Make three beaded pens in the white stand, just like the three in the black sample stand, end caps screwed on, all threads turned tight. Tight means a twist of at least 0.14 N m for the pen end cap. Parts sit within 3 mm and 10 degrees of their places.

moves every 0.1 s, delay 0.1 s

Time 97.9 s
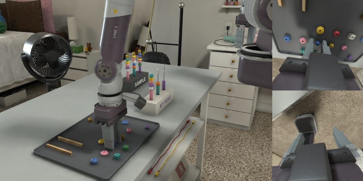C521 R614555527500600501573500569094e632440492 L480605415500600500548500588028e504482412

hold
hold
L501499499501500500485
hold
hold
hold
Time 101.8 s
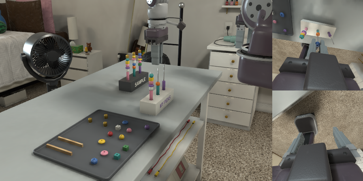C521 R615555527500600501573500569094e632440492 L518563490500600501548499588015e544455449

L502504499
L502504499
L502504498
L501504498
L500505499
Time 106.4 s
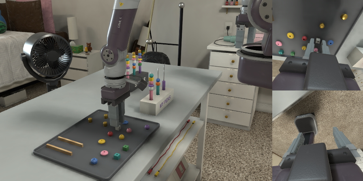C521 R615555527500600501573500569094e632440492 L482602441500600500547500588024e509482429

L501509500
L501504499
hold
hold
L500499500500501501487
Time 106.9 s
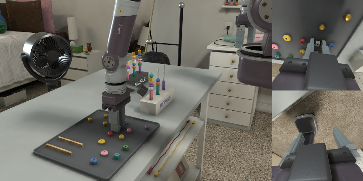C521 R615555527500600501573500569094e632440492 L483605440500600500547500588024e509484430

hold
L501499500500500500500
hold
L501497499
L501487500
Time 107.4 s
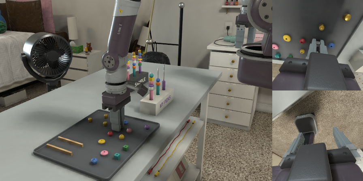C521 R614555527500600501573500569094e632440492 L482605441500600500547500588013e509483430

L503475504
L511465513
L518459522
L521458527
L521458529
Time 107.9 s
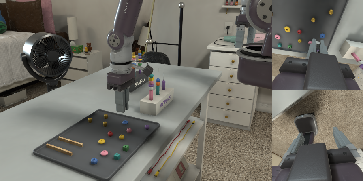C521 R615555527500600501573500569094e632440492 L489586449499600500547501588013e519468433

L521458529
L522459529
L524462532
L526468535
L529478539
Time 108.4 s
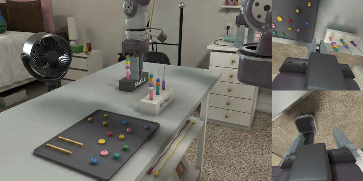C521 R615555527500600501573500569094e632440492 L501565466499600500547501588013e535454438

L531487543
L530495542
L528499538
L522500530
L515501519
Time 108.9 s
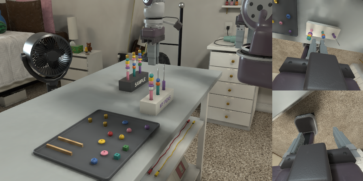C521 R615555527500600501573500569094e632440492 L516562487499600499547501588013e544454448

L508500509
hold
hold
hold
L501501499
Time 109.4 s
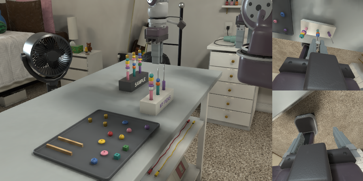C521 R615555527500600501573500569094e632440492 L518562490500600500547500588013e545455449

L501503499
L502504498
L502504498
L502504499
L502504499
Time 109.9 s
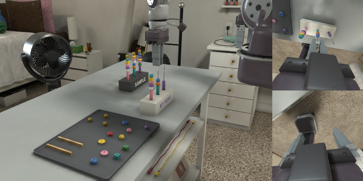C521 R615555527500600501573500569094e632440492 L519565490500600500547500588013e545456450

L501504499
L500504498
L500504499
L500504499
L501503499
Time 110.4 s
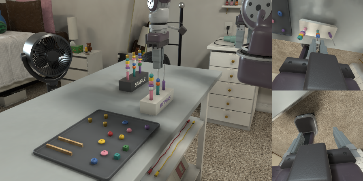C521 R615555527500600501573500569094e632440492 L519568490500600500547500588013e544458451

L501501499
hold
hold
L500510499
L500519499
L500520499
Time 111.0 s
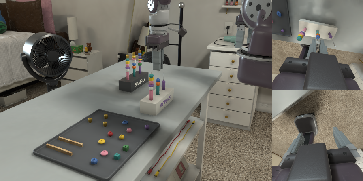C521 R615555527500600501573500569094e632440492 L519571490500600500547500588013e543461453

L500516499500500500509
L500508499
hold
hold
L500497499
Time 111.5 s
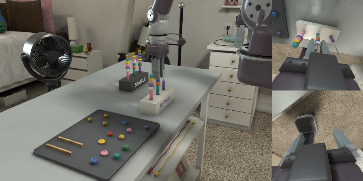C521 R615555527500600501573500569094e632440492 L519577490500600500547500588022e542464455

L500487499
L500475498500500500509
L497466492
L492465482
L485478468
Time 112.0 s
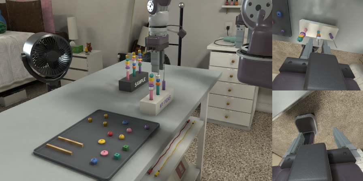C521 R615555527500600500573500569094e632440492 L518566487500600500547500588031e544455448

L479493456
L476502451
L475506450
Re500500499 L476512451e479500481
L478517453e477506484
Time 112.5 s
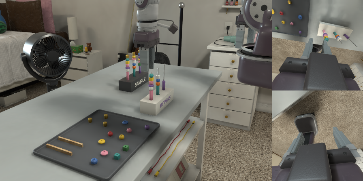C521 R615555527500600500573500569094e632440492 L505564464500600501547499588031e535451435

L479522454e476511484
L479526455e474516483
L479526456e473518482
L480526456e474519480
L480526456e474521478
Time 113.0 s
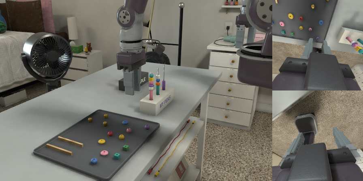C521 R615555527500600500573500569094e632440491 L493577440501600500547499588031e521459425

L479527456e474523476
L480527457e476523475
L479526457e478524474
L480525459
L482523462
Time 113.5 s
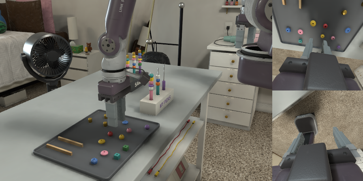C521 R614555527500600501573500569094e632440491 L481592416501600500547500588031e508472410

L487517471
L492511481
L497505490
hold
L501499499500500500500
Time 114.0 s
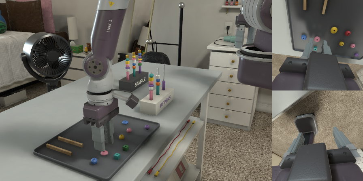C521 R614555527500600501573500569094e632441491 L475599405500600500547500588031e504478404

hold
hold
hold
hold
L502499501
hold
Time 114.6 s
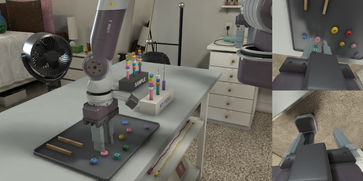C521 R614555527500600501573500569094e632441491 L475599405500600500547500588031e504478404

hold
hold
L500506499
L500513499
L500514499
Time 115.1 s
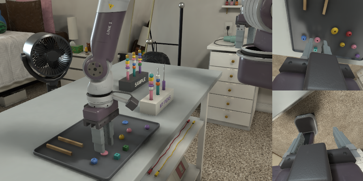C521 R614555527500600501573500569094e632441491 L475602405501600500547500588031e503481404

L500510500500500501500
L501504500
hold
hold
L501499500500500500486
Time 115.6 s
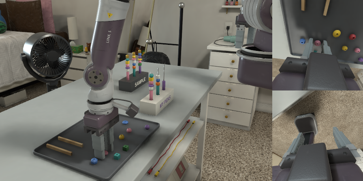C521 R614555527500600501573500569094e632440491 L475605405500600500547500588031e503483404

hold
hold
hold
L501497500
L502488501
L504478505
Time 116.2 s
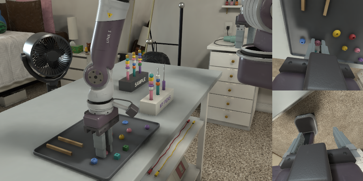C521 R614555527500600501573500569094e632441491 L475604405500600500547500588019e503482404

L510472517
L516472530
L519473537
L520474540
L520475540
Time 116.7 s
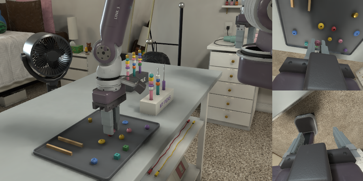C521 R614555527500600501573500569094e632441491 L482590419499600499547501588019e512468416

L521475539
L521475540
L520475540
L520475540
L521474541
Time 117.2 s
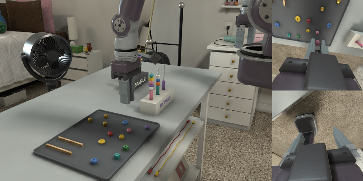C521 R615555527500600501573500569094e632440491 L493576441499600499547501588019e525457428

L521475540
L520476541
L521479543
L522483544
L522490544
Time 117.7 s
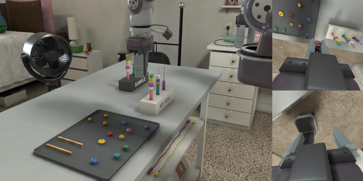C521 R615555527500600501573500569094e632440491 L505564464499600499547501588019e537451437

L522495546
L521498543
L520500539501500500500
L515500530
L510500518
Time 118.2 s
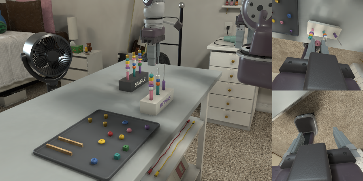C521 R615555527500600501573500569094e632440491 L516562487499600499547501588019e544454448

L505500508
hold
hold
hold
hold
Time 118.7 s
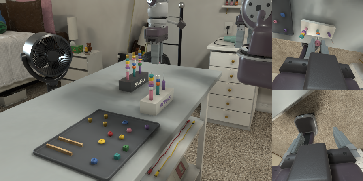C521 R615555527500600501573500569094e632440491 L518562490500600500547500588019e545455449

hold
L499499499
hold
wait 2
L501501499
L502503499
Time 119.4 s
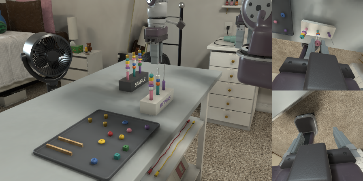C521 R615555527500600501573500569094e632440491 L518563490500600500547500588019e544455449

L503504498
L503504498
L503504499
L503504499
L502504498
